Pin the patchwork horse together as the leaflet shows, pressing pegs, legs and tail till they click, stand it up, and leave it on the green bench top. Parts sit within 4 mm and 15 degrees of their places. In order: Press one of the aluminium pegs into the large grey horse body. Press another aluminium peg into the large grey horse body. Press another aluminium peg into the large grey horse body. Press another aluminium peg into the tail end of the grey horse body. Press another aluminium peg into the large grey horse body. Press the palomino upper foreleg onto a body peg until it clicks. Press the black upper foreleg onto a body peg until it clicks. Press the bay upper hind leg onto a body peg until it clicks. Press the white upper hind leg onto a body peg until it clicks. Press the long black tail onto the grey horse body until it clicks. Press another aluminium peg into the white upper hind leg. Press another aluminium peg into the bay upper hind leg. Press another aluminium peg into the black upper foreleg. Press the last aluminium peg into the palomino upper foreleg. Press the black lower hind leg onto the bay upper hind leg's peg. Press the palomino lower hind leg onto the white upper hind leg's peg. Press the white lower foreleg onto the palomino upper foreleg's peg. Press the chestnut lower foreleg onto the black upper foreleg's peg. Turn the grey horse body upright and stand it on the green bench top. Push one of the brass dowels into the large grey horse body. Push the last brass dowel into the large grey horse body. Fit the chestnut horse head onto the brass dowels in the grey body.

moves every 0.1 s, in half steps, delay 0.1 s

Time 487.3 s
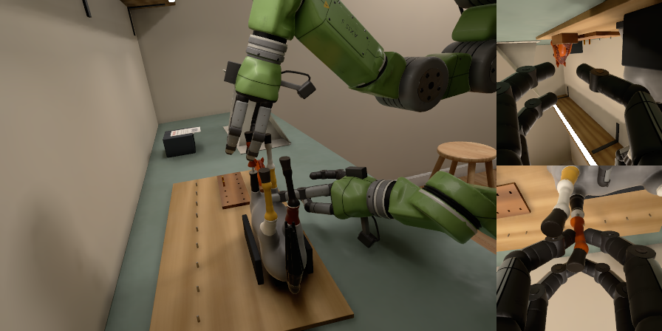C522 R493542368464593499504500400005t518491646i518511646m482506645r482496645e574527392 L522570380437522575423492437021t518504645i518467647m482467646r482608624e636566319

R498508500
R498508500
hold
hold
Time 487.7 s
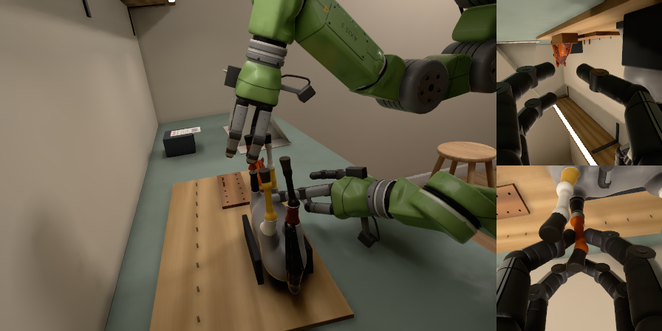C522 R493543368464593499504500400005t518491646i518511646m482506645r482496645e575527392 L522570380437522575423492437021t518504645i518467647m482467646r482608624e636566319

hold
R500504500
R500506500
R500506500
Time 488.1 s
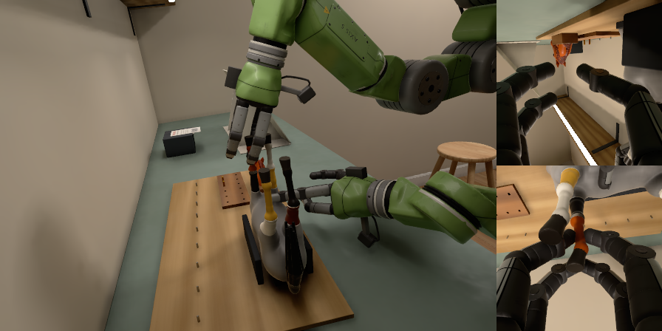C522 R493543368464593499504500400005t518491646i518511646m482506645r482496645e575528392 L522570380437522575422492437021t518504645i518467647m482467646r482608624e636566319

R500504500
R500504500
hold
hold
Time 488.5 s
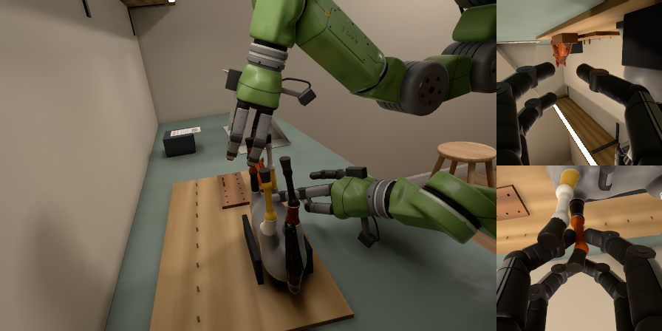C522 R493544368464593499504500400005t518491646i518511646m482506645r482496645e575528392 L522570380437522575423492437021t518504645i518467647m482467646r482608624e636566319

Rt500509496i500489495m500489495r500511495
R498502500t501500500i500499500m500499500r500501500
Rt500499500i500501500m500501500r500499500
Rt500498500i500501500m500502500r500499500
Rt500498499i500502499m500502499r500498499
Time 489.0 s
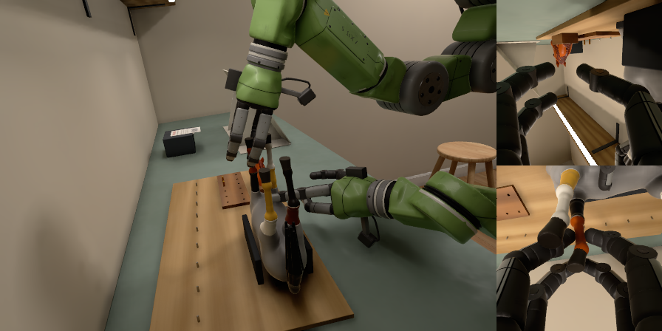C522 R493544368464593499504500400008t519489647i518513647m482508646r482494646e575528392 L522570380437522575422492437021t518504645i518467647m482467646r482608624e636566319

Rt500497500i500502500m500502500r500498500
Rt500491500i500508500m500509500r500488500
Rt500488501i500512501m500514501r500484501
Ri500509500r500485500
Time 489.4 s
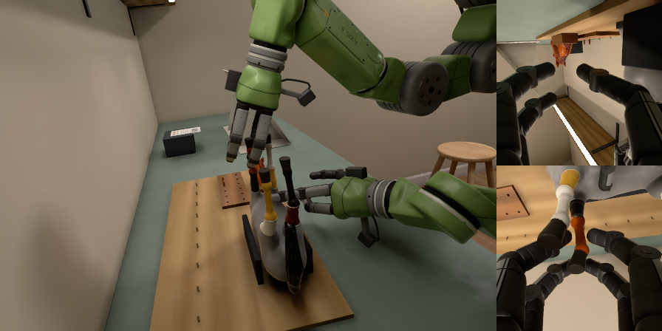C522 R493544368464593499504500400018t518483646i518518647m482513646r482488646e575528392 L522570380437522575423492437021t518504645i518467647m482467646r482608624e636566319

Rt500495500m500509501
Ri500501500r500496500
hold
Rm500501500
Rr500499500
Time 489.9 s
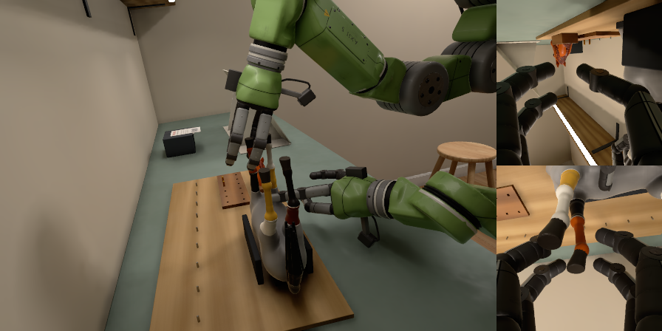C522 R493544368464593499504500400033t518476646i518525647m482524647r482476646e575528392 L522570380437522575423492437021t518504645i518467647m482467646r482608624e636566319

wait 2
R500496498
R500490498
R500478500
R500462500
R500452500
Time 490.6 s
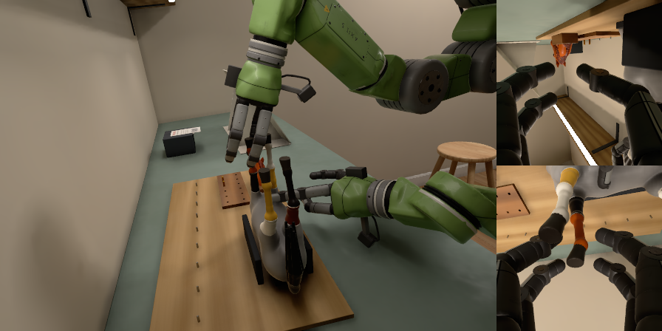C522 R493542368464593499504500400033t518476646i518525647m482524647r482476646e574527392 L522570380437522575423492437021t518504645i518467647m482467646r482608624e636566319

R500452500
R500462502
R502478504
R502490504
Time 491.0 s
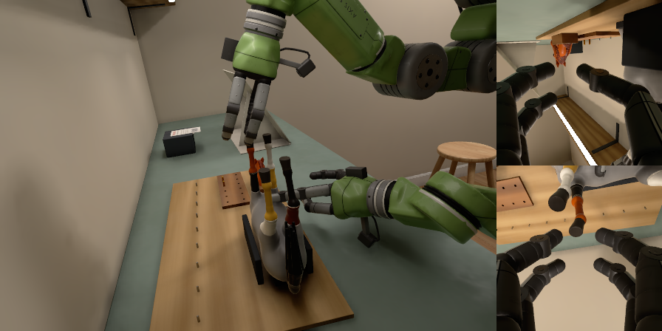C522 R494532368464593499504500400033t518476646i518525647m482524647r482476646e573520391 L522570380437522575423492437021t518504645i518467647m482467646r482608624e636566319

hold
hold
hold
R498502500t500505500i500494500m500495500r500504500
R498504500
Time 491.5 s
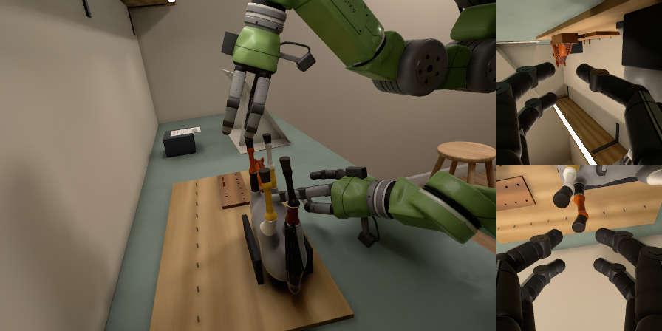C522 R494531368464593499504500400033t518476646i518525647m482524647r482476646e573519392 L522570380437522575423492437021t518504645i518467647m482467646r482608624e636566319

Ri500494500m500495500r500504500
Rt500505500i500494500m500495500r500504500
Rt500505500i500494500m500495500r500504500
Ri500494500m500495500r500504500
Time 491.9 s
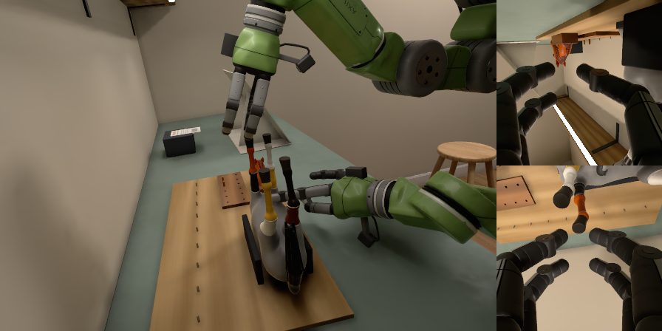C522 R494531368464593499504500400019t518482646i518517647m482518647r482480646e573519392 L522570380437522575423492437021t518504645i518467647m482467646r482608624e636566319

Rt500505500i500494499m500494499r500504500
Rt500505500i500494499m500495499r500504500
Ri500494500m500495500r500504500
Rt500505500m500496500r500504500
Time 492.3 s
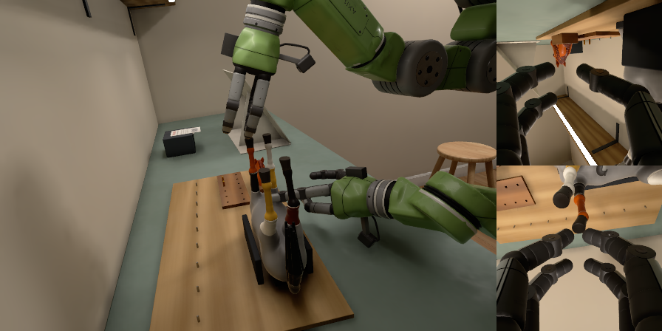C522 R494531368464593499504500400006t518488646i518510646m482512646r482485646e573519392 L522570380437522575423492437021t518504645i518467647m482467646r482608624e636566319

Rt500505500i500495500m500496500r500504500
Rt500505500i500496500m500495500r500504500
R498504500t500504500r500504500
R498508500m500496500r500504500
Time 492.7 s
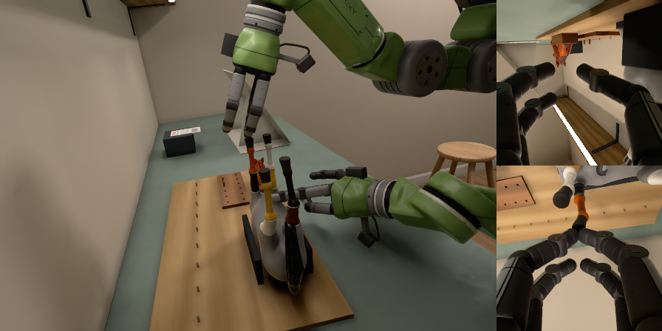C522 R494531368464593499504500400000t518493647i518507647m482507646r482489646e573519392 L522570380437522575423492437021t518504645i518467647m482467646r482608624e636566319

R498512500r500504500
R498518500r500505500
R496524500t500503499i500496499m500497499r500502499
R494530500t500508497i500490496m500491496r500508496
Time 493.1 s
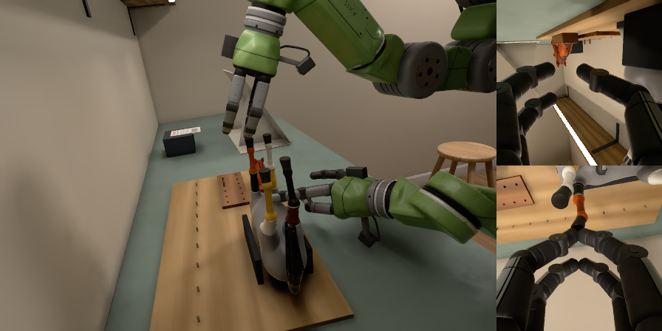C522 R493532368464593499504500400000t518493647i518506647m482506647r482492647e573520392 L522570380437522575422492437021t518504645i518467647m482467646r482608624e636566319

R494536500
R492542501
Rt500509496
Ri500490497m500490495r500509496
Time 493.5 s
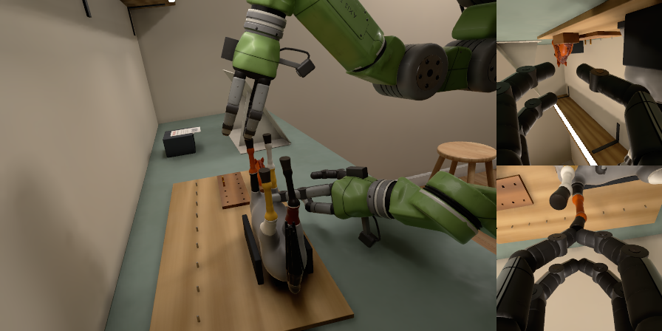C522 R493533368463593498504500400000t518492648i518504645m482505646r482493646e572521392 L522570380438522575422493438021t518504645i518467647m482467646r482608624e636566319

Rt500512495i500489497m500489495r500510496
Rt500513494i500488496m500488494r500511495
R494536502m500488494
R496526502t500505497i500497499m500495497r500505497
R498516502t500493499i500511502m500509500r500493500
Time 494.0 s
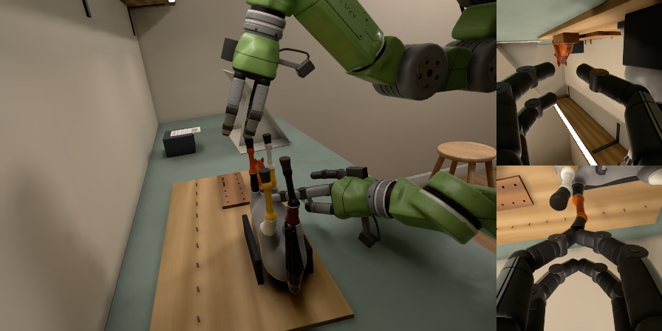C522 R493533368464593499504500400000t518492647i518503644m482504646r482493646e572521392 L522570380438522575422493438021t518504645i518467647m482467646r482608624e636566319

R498506502t500484499i500520502m500519500r500484500
R500498502t500484500i500523504m500519501r500484501
R502490500i500524504
R502486498i500513502 L504522500
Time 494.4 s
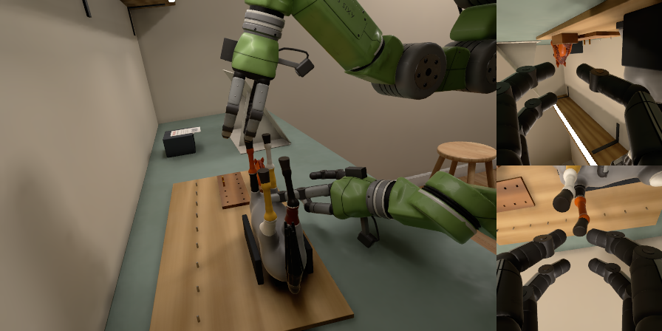C522 R493533369465594499504500400026t518478647i518520646m482520646r482479646e572520392 L522570380437522575422492437021t518504645i518467647m482467646r482608624e636566319

R500474498i500503500e502476502 L506514500e502500500
R500466502500496500500i500498500e504464504 L506504500e500500500
R501472512500488500500i500497500e505472512 L504494500e502500500
R504486522500480500500e506488521 L504482500e496498500
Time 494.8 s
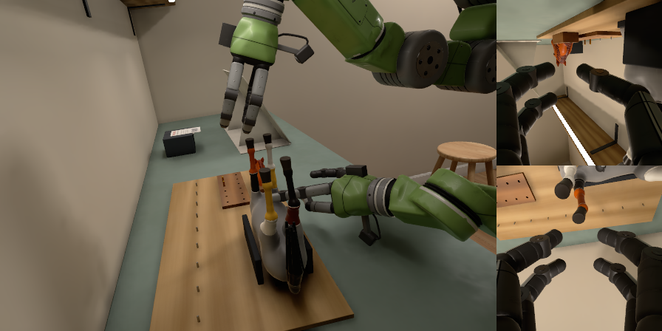C522 R493527369465593498506500400035t518476647i518526647m482524647r482476647e573515392 L522569380438523575422495437021t518504645i518467647m482467646r482607624e636566319

R505498533500470500500e506502527 L508472499509504493500
R507504539500464500500e506508531 L514464495508508497500
R509508539500462500500e506508531 L525468484508518501500
R507510539500462500500e506506531 L534476473508526503500r500499501
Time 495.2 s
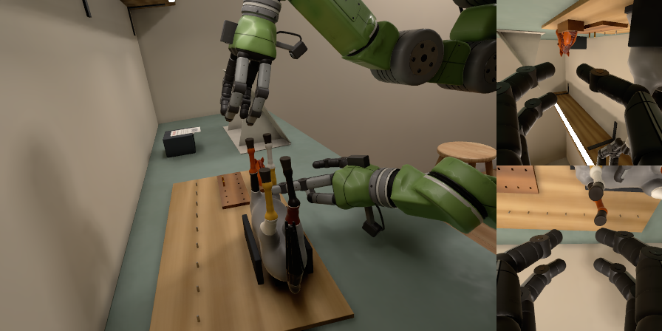C522 R494527375466594490529500404033t518476647i518525647m482524647r482476647e574515397 L524563379442521579420500440021t518504645i518467647m482467646r482605627e636566319

R505510537500462500500 L539482467510530503500
R505510537500462500500 L541482467510532505500r500499501
R507510539502464500500 L541482467510532505500
R507510539502464500500 L539480469510532505500
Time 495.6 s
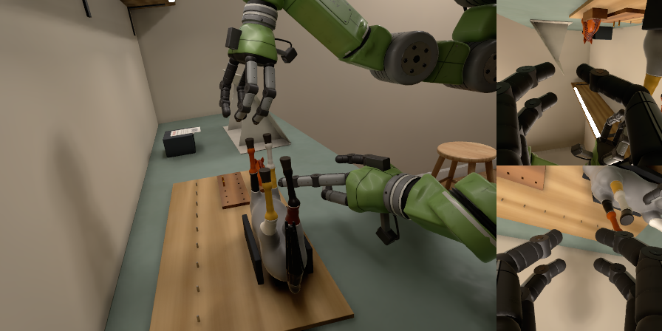C522 R495529384470593481555500416033t518476647i518525647m482524647r482476647e576515404 L533559372460514590409501459021t518504645i518467647m482467646r482604628e634565317

R507510539500462498500 L534482471508530505500
R507508539500462498500 L530486474506526504500
R505510539500462500500 L524490480506520502500
R505510539500462500500 L517492487504514502500
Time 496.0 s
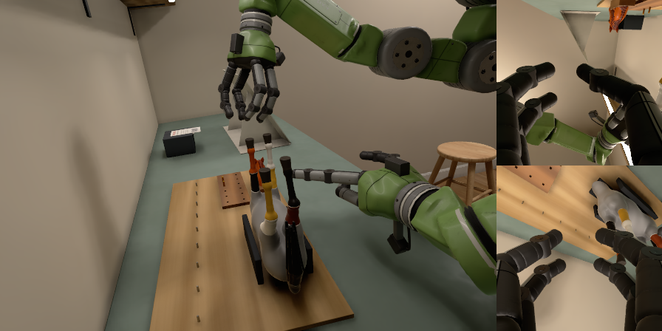C522 R496532392478594473576500435033t518476647i518525647m482524647r482476647e576513409 L540556367478508597403500478021t518504645i518467647m482467646r482603628e630564314

R507508537502462500500e488494521 L511496493
R507510537502464500500
R505524533500468500500
R504536524500474500500 L502498500
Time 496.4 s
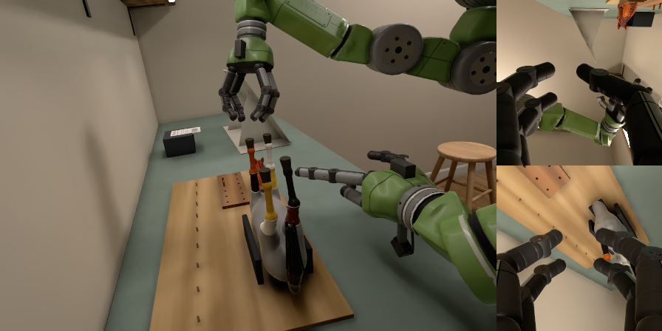C522 R497534400486594469591500458033t518476647i518525647m482524647r482476647e574511414 L542555366482507598402500482021t518504645i518467647m482467646r482603628e629565314

R503548512502486500500
R504550504
R504540500500498502500
R502526498
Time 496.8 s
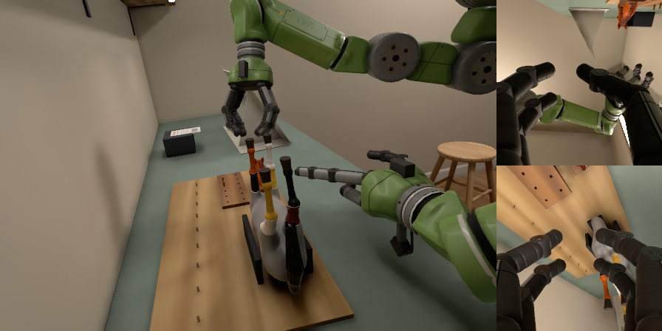C522 R497545402489594467594500467033t518476647i518525647m482524647r482476647e575517415 L542555366482507598402500482021t518504645i518467647m482467646r482603628e629564314

R502512498500500500500
hold
hold
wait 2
R504496498
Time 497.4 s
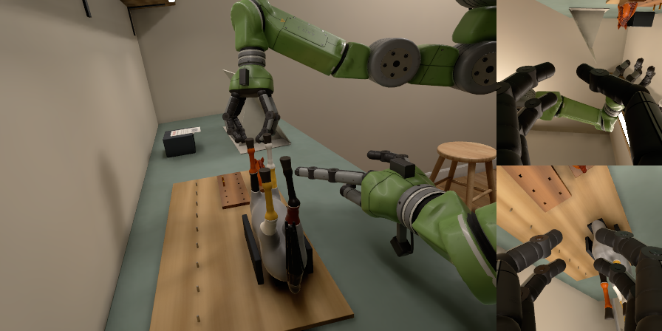C522 R497547402489594467594500467033t518476647i518525647m482524647r482476647e575518415 L542555366482507598402500482021t518504645i518467647m482467646r482603628e629564314

hold
R504496498
R504498498
hold
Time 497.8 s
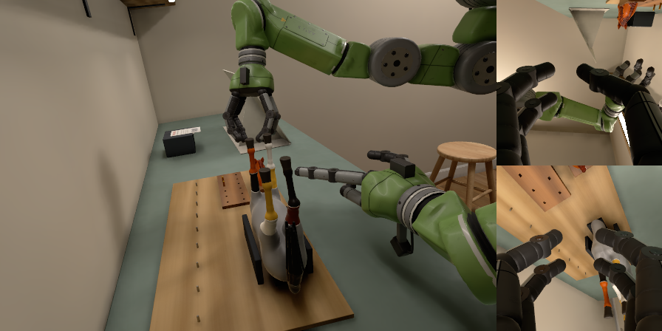C522 R497547402489594467594500467033t518476647i518525647m482524647r482476647e575518415 L542555366482507598402500482021t518504645i518467647m482467646r482603628e629564314

hold
Rt500498501i500502501m500503501r500497501
Rt500486503i500514503m500514503r500485503
Rt500468504i500532504m500532504r500468504
Rt500460501i500543500m500543500r500457500
Rt500465497i500537497m500537497r500463497
